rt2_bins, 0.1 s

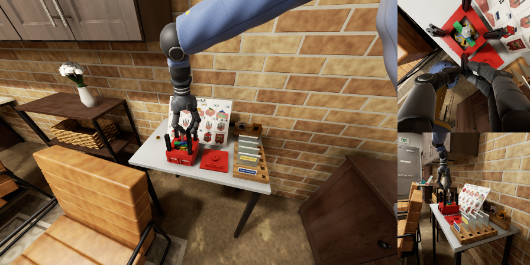R 636 88 220, 1 -3 -100, 56 -83 4, 12, tips 0 -17 176, 15 17 178, -15 17 178. Base. Head 4 37. Camera 136 -4 586, 80 6 -60, 7 -100 -1

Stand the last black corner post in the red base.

0 128 128 127 128 128 128 255 128 128 128 128 128 128 128 128 128 128 128 128 128 128
